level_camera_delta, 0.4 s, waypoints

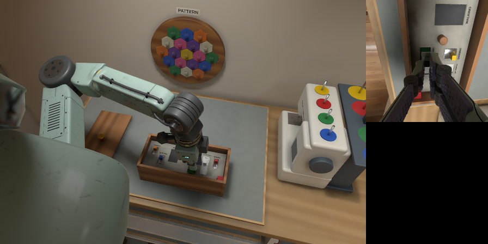R 29 672 423, 12 99 11, 21 -13 97, 7. Base. Camera 788, 0 76 65, 100 0 0

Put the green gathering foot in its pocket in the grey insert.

R500515500500500500494 B500500500
